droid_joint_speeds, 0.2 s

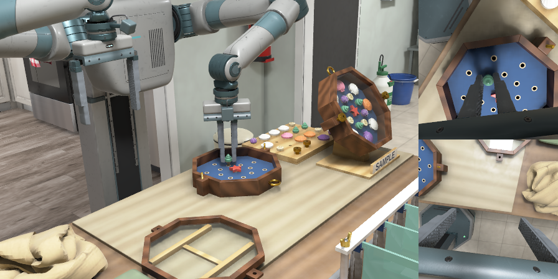R joints 112 69 -93 122 -74 101 -126, 463 -381 266, 0 0 -100, 0 -100 0, 128. L joints 100 8 -114 105 -85 65 49, 510 -41 53, 0 0 -100, 70 71 0, 21. Torso joints 653. Base. Camera 1359 -962 566, -66 66 -34, 72 69 -5

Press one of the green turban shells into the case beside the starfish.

[0.00, 0.00, 0.00, 0.00, 0.00, 0.00, 0.00, 0.00, -0.08, -0.05, -0.14, -0.05, -0.10, -0.14, 0.03, 0.91, 0.002, 0.000, 0.000, 0.00]
